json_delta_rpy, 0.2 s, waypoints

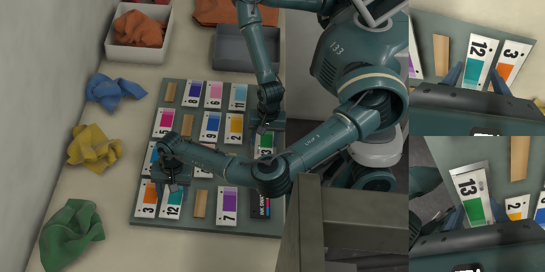R 274 41 61, -1 -1 -100, 100 -6 -1, 57. L 548 258 51, 0 2 -100, 100 -8 0, 64. Base. Camera 439 1241 1334, 1 -69 -72, -100 -4 2

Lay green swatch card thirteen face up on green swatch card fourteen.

{"right": {"position": {"x": -0.1, "y": -0.1, "z": -15.0}, "rotation": {"roll": 0.1, "pitch": -0.1, "yaw": 0.0}, "grip": 0.47}, "left": {"position": {"x": 0.3, "y": -0.6, "z": -11.3}}, "base": {"forward": -0.1, "left": 0.0, "turn_left": 0.0}}
